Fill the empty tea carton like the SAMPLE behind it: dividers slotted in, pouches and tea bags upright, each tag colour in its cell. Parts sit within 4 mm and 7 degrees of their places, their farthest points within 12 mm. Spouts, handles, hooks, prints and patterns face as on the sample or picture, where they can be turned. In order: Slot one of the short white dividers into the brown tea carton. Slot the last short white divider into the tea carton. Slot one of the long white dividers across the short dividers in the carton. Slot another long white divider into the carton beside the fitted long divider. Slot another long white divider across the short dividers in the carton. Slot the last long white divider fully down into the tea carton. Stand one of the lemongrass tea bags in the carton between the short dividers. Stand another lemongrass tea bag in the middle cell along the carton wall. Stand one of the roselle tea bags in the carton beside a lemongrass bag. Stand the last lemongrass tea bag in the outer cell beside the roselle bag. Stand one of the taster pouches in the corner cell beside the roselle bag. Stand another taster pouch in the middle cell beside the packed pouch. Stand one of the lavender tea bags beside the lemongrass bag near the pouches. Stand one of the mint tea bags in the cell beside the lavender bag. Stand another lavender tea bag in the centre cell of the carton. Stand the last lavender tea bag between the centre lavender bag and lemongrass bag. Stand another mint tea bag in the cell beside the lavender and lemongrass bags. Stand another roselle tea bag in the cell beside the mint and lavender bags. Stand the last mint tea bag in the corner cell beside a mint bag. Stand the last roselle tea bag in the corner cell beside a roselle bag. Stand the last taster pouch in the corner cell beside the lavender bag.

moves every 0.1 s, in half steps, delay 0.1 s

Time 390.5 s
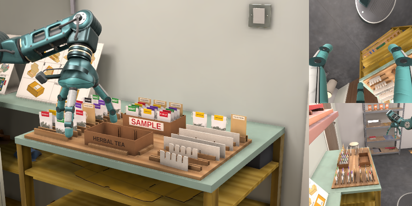C516 R453604559500600500521500598148t500416653i573542653m427542653e393562584

hold
R499502511500498500500t500506500i495497500m505497500
R499504527500494500500t500512500i490494500m510494500
R499510556500488500500t500511500i490494500m510494500
R497514583500480500500t500509500i491495500m509495500
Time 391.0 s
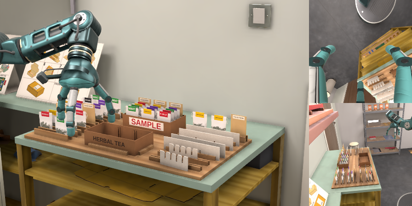C516 R453605565500600500516500599130t500426653i563537653m436537653e392563587

R494518602500476500500t500506500i491495500m509495500
R489518606500476500500t500505500i491495500m509495500
R483518605500476500500t500505500i491495500m509495500
R480516603500476500500t500507500i491495500m509495500
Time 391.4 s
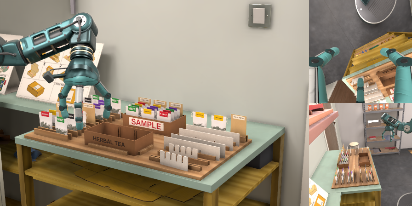C516 R451609588500600499498501600109t500434653i553531653m447531653e387567598

R473518602503474499500t500508500i491495500m509495500
R469518602503472499500t500508500i490494500m510494500
R463518601501472498500t500508500i490494500m510494500
R459516599501474498500t500508500i490494500m510494500
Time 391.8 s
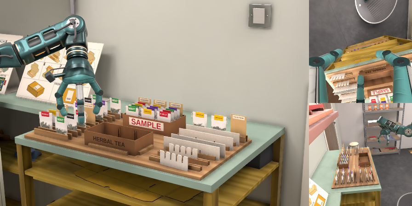C516 R444613610501600500478500597085t500444653i542524653m458524653e379571606

R452516595501472498500t500508500i489494500m511494500
R447516592500472500500t500509500i489494500m511494500
R441514586502472501500t500512500i489494500m511494500
R436514583503472499500t500512500i489493500m511493500
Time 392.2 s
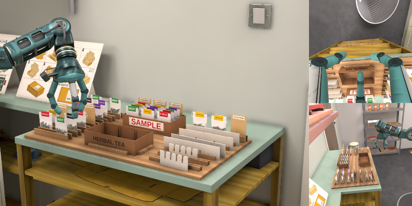C516 R433616630502600500458501591058t500455653i529517653m471517653e370574612

R430516580503470499500t500513499i489493499m511493499
R426514576500470500500t500513499i490494499m510494499
R420514570500470500500t500513500i495497500m505497500
R416514565502470501500t500512500i496498500m504498500
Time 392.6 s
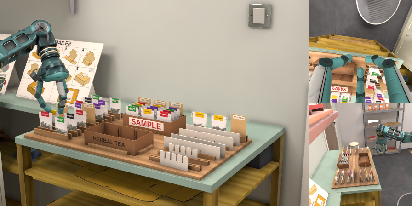C516 R417620647503600500439501579030t500472652i518510652m482510652e359577614

R413514557502470501500t500503500
R407514552502470501500t500506497i489494495m511494495
R402512544501470503500t500503500i499500500m501500500
R400510536501468503500t500504499i496497498m504497498
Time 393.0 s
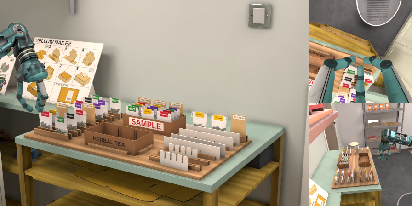C516 R397623658502600501422501563014t500480651i511507650m488507650e349580613

R399512529499468502500t500510496i488493493m512493493
R398512519499468502500t500500501i503502502m497502502
R407508510499472502500t500501500i500500501m500500501
R425506504498480504500t500496503i509505504m491505504
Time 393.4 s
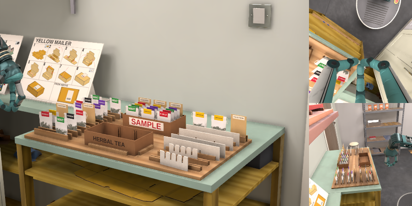C516 R375625663502600501410501543011t500483651i511506651m489506651e341582608

R452504501498488504500m495503502
R479502500501494503500
R496502500
R500500500
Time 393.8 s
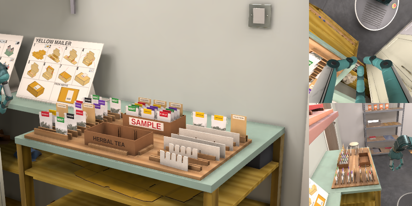C516 R368625663500600500407500538019t500481652i516509652m485509652e340582606

R500500500
hold
hold
B497500496
B491500487
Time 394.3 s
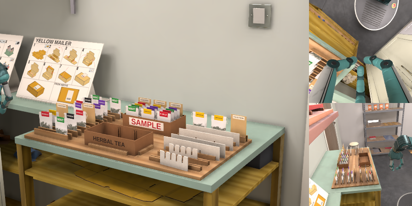C516 R368626663500600500408500538020t500481652i516509652m485509653e340582606

R501498498500498500500 B482500473
B472501460
R499498493500500500500 B464502448
R499498493 B458502440
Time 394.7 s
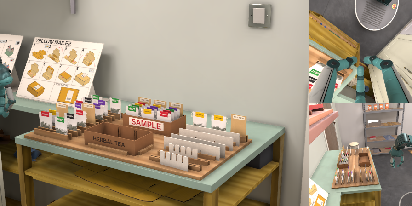C516 R376626648500600500412500548020t500481652i516509652m485509653e341582594

R500498496 B453503434
B449503428
B448504425
B448504425
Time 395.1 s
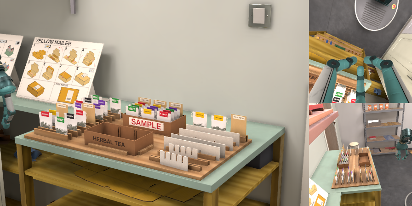C516 R385626616500600500424500565020t500481652i516509652m485509653e339582571

B450504429
B453503435
B458503441
B464502449
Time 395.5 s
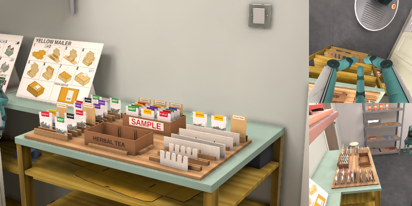C516 R386625584500600500439500579020t500481652i516509652m485509653e332582550

B471502461
B480501473
B490501486
R502502505 B500501493
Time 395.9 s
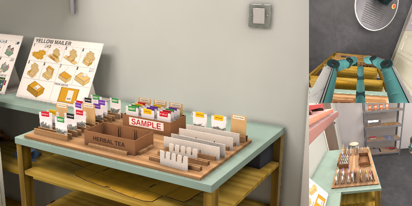C516 R384625570500600500447500585020t500481652i516509652m485509653e328582542

B511500487
B523500473
B534499458
R506502501 B543498446
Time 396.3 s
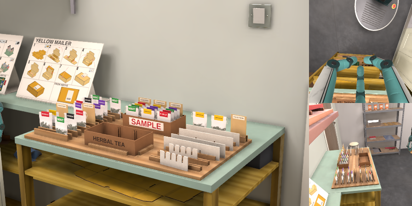C516 R393625571500600500452500588020t500481652i516509652m485509653e336582546

B552497436
B559496430
B563496425
B565495423
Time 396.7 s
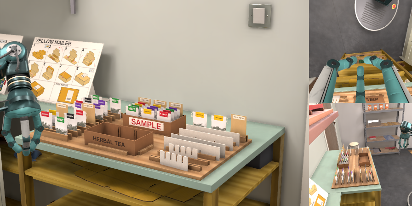C516 R422625567500600500470500596020t500481652i516509652m485509653e360582553

B566495423
B564495426
B560495431
B554496438
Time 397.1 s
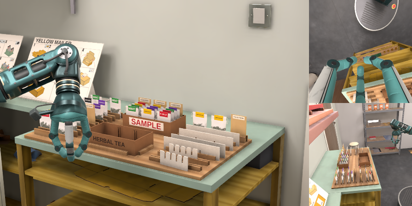C516 R453626555500600500493500600020t500481652i516509652m485509653e389582556

B546497449
B536498460
B526498472
B515499485
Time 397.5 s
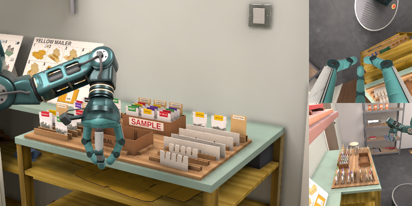C516 R470626545499600500506500600020t500481652i516509652m485509653e407582554

R495498502 B506499499
B508499512
B517499525
R504500502 B528500540
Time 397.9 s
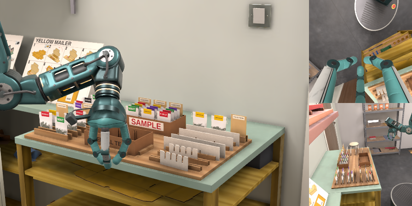C516 R473625547500600500504500600020t500481652i516509652m485509653e411582555

R511504504 B537501555
B545502565
B550502572
B553503577
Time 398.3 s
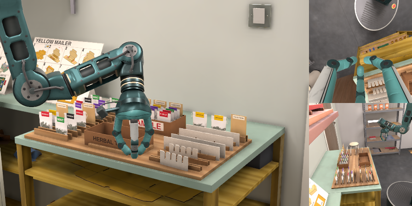C516 R491626569500600500487500599020t500481652i516509652m485509653e428582566

B554504580
B554504579
B551504573
B547503567
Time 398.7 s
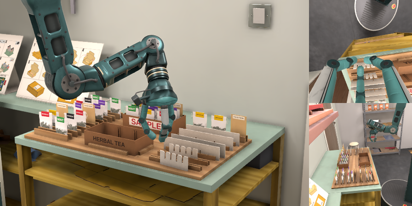C516 R507626599500600500465500594020t500481652i516509652m485509653e446582582

B540503557
B532502546
B523502533
B513501518
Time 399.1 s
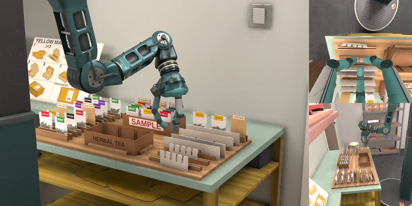C516 R513626621500600500452500588020t500481652i516509652m485509653e455582595

hold
R498498495
hold
hold
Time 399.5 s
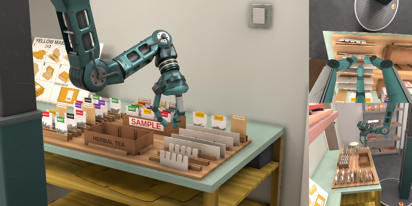C516 R513625622500600500451500587020t500481652i516509652m485509653e455582595

hold
hold
R508508502
R512516502500502500500
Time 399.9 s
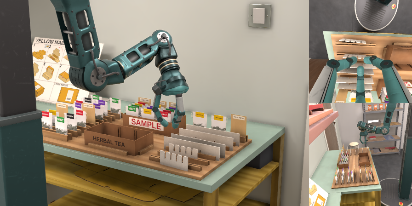C516 R513626622500600500451500587020t500481652i516509652m485509653e455582596

R525526505500504500500
R533536507500506500500
R532534508
R526528507501502498500
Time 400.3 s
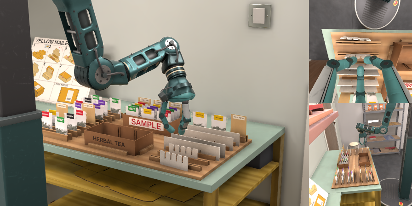C516 R519633623499600500454500589020t500481652i516509652m485509653e460581598

R514516503501502498500
R504506500
hold
hold
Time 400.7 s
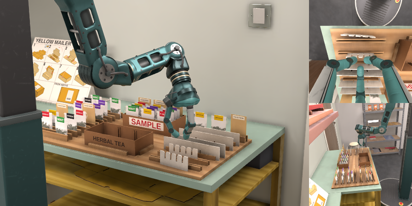C516 R521635624500600500454500589020t500481652i516509652m485509653e461580599

R500512500
R498528499
R498540499
R498546499t500503500i498499500m503499500
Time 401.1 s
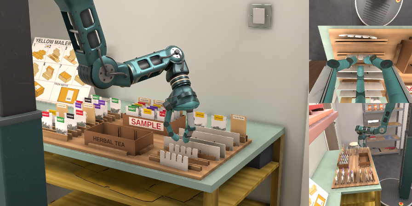C516 R521640624500600500454500589020t500481652i516509652m485509653e461581599

R498538499t500505500i496498500m504497500
R499524502t500505500m505497500
R499512502t500505500i496498500m505497500
R500504500t500505500i496498500m505497500
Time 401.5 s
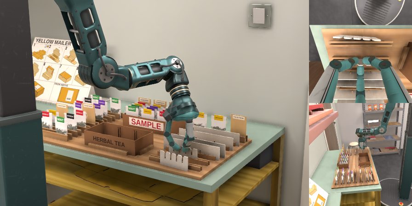C516 R521646624500600500454500589010t500487652i512507652m489506653e461580599

Rt500505500i496498500m505497500
Rt500503500i496497500m501500499
Rt500500499i498499500
Rt500506497i493496496m510494495
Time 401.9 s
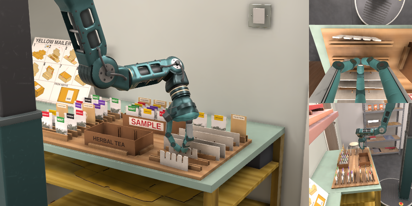C516 R521646624500600500454500589005t500490653i509505653m489506653e461580599

R500498500t500512493i487493491m518490489
R500482500t500516491i482490487m522487485
R497464501t500514492m521488486
R491448504498496499500
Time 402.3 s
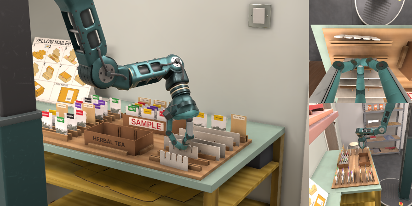C516 R521642624500600500454500589000t500493651i506504651m491505653e461581599

R485440510500488500500
R474448518499478502500
R463466525499468502500
R456484530500464500500
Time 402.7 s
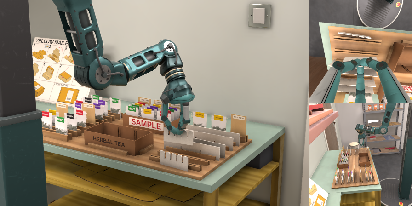C516 R516632627500600500441500581000t500493651i506504651m491505653e457582598

R455496532502464501500
R454500529502462501500
R454500529502462501500
R456502530502464501500
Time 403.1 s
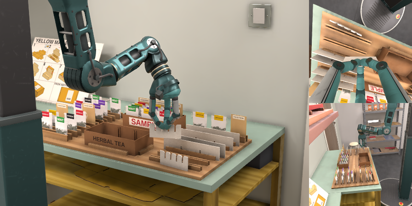C516 R505631634500600500421500561000t500493651i506504651m491505653e450583594

R456502530500464500500
R456500530500462500500
R456500530502462501500
R456500530503464499500
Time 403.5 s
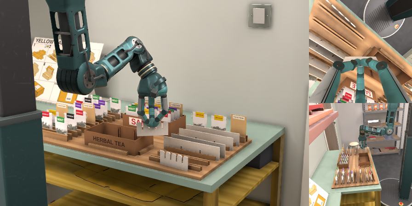C516 R496631641500600500407500537000t500493651i506504651m491505653e447583591

R454502529503464499500
R456502530502464501500
R456502530502464501500
R456500530502462501500
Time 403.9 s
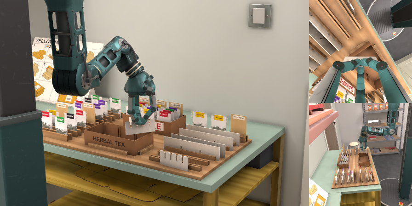C516 R486632647500600501401500510000t500493651i506504651m491505653e444583588

R457500529502464501500
R464500524500470500500
R472500517500478500500
R484500512502486501500
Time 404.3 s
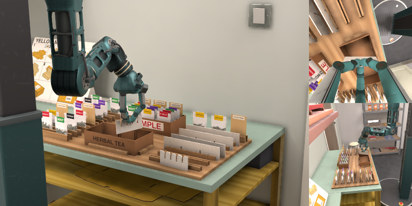C516 R478632653500600501401500487000t500493651i506504651m491505653e444583586

R493502505
hold
hold
hold
R500502500503500504500
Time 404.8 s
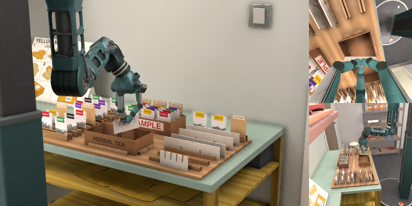C516 R477632653500600502401500485000t500493651i506504651m491505653e444583586

R500504500506498506500
R500506500
R500506500
R500508500
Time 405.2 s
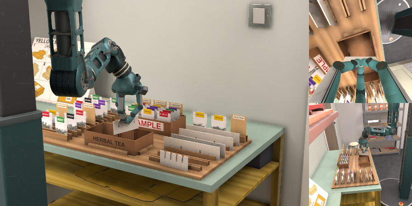C516 R477633653497600505401498484000t500493651i506504651m491505653e443583585

R500510500500498500500
R502508501500488500500
R502502501500476500500
R502500501500468500500
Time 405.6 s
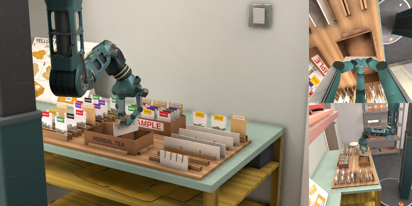C516 R477635653497600504403498478000t500493651i506504651m491505653e443583584

R500502500500466500500
R500504500500472500500
R502504501500482500500
R500508500500490500500
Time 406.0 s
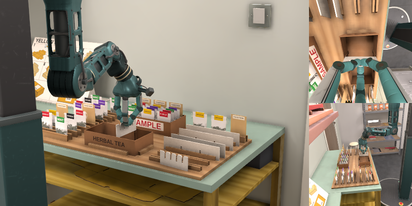C516 R477635653496600503410498457000t500493651i506504651m491505653e442583582

R500514500
R500522500
R500528500
R500530500
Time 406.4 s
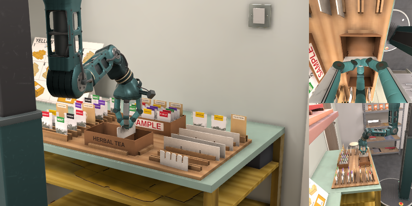C516 R477639654496600503411498454000t500493651i506504651m491505653e442583581

R500528500
R500524500
R500518500
R500512500
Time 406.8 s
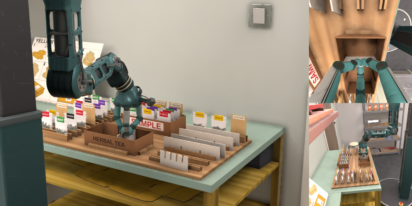C516 R477645654496600503411498454000t500493651i506504651m491505653e442583581

R500506500
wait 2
Rt500511494i487492491m519489488
Rt500504497i494497496m510494493
Rt500496500i503502500m500500498
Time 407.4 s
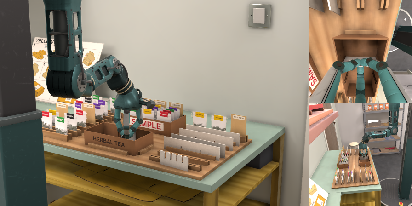C516 R477646654496600503411498454000t500493651i507504651m491505653e442583581

Rt500493502i506503502m497502500
Rt500493502i506504502m497502500
Rt500494501i506503502
R500492500t500498500i502501501
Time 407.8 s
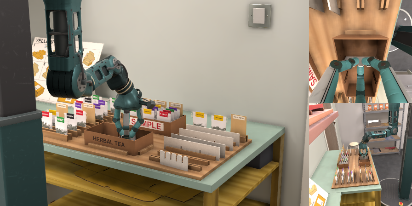C516 R477646654496600503411498454012t500485653i513507652m487507653e442583581

R500478500t500501500
R506470494500508500500
R514476483497518501500t500501500m501500500
R522484473497526501500t500496500i503502500m497502500
